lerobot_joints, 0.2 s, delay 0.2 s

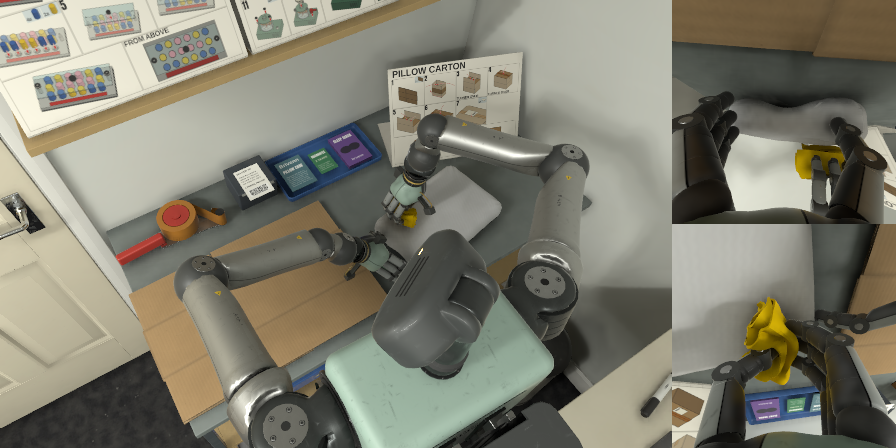R joints 82 56 -83 103 -83 -3 40, 528 -286 103, 7 12 -99, -11 99 11, 11, tips 0 -12 142, 23 10 146, 0 17 147, -23 10 145. L joints 83 9 -112 95 -22 -5 -8, 448 -221 50, 2 -71 -71, 100 3 0, 110, tips 0 65 145, 23 -63 146, 0 -63 147, -23 -63 147. Torso joints 742. Camera -100 259 1258, 49 -27 -83, -48 -88 1
{"right_j1.pos": 81.6, "right_j2.pos": 56.1, "right_j3.pos": -82.8, "right_j4.pos": 102.9, "right_j5.pos": -83.5, "right_j6.pos": -2.8, "right_j7.pos": 39.9, "right_grip.pos": 8, "right_thumb_x.pos": 0.0, "right_thumb_y.pos": -11.5, "right_thumb_z.pos": 142.2, "right_index_x.pos": 23.0, "right_index_y.pos": 9.7, "right_index_z.pos": 145.8, "right_middle_x.pos": 0.0, "right_middle_y.pos": 16.8, "right_middle_z.pos": 146.9, "right_ring_x.pos": -23.0, "right_ring_y.pos": 9.6, "right_ring_z.pos": 145.3, "left_j1.pos": 82.6, "left_j2.pos": 8.6, "left_j3.pos": -112.0, "left_j4.pos": 95.3, "left_j5.pos": -22.3, "left_j6.pos": -5.1, "left_j7.pos": -8.4, "left_grip.pos": 87, "left_thumb_x.pos": 0.0, "left_thumb_y.pos": 64.8, "left_thumb_z.pos": 144.8, "left_index_x.pos": 23.0, "left_index_y.pos": -63.0, "left_index_z.pos": 146.5, "left_middle_x.pos": 0.0, "left_middle_y.pos": -63.1, "left_middle_z.pos": 146.7, "left_ring_x.pos": -23.0, "left_ring_y.pos": -63.0, "left_ring_z.pos": 147.0, "t1.pos": 742.5}

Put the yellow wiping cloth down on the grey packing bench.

{"right_j1.pos": 94.2, "right_j2.pos": 69.3, "right_j3.pos": -101.0, "right_j4.pos": 111.9, "right_j5.pos": -75.8, "right_j6.pos": 1.3, "right_j7.pos": 27.8, "right_grip.pos": 0, "right_thumb_x.pos": 0.0, "right_thumb_y.pos": 7.1, "right_thumb_z.pos": 133.1, "right_index_x.pos": 23.0, "right_index_y.pos": -0.7, "right_index_z.pos": 141.3, "right_middle_x.pos": 0.0, "right_middle_y.pos": 1.9, "right_middle_z.pos": 141.0, "right_ring_x.pos": -23.0, "right_ring_y.pos": 0.6, "right_ring_z.pos": 141.2, "left_j1.pos": 87.0, "left_j2.pos": 14.1, "left_j3.pos": -110.5, "left_j4.pos": 102.1, "left_j5.pos": -24.4, "left_j6.pos": -4.1, "left_j7.pos": -6.4, "left_grip.pos": 88, "left_thumb_x.pos": 0.0, "left_thumb_y.pos": 64.7, "left_thumb_z.pos": 144.5, "left_index_x.pos": 23.0, "left_index_y.pos": -63.2, "left_index_z.pos": 146.4, "left_middle_x.pos": 0.0, "left_middle_y.pos": -63.3, "left_middle_z.pos": 145.9, "left_ring_x.pos": -23.0, "left_ring_y.pos": -62.4, "left_ring_z.pos": 146.6, "t1.pos": 739.4}
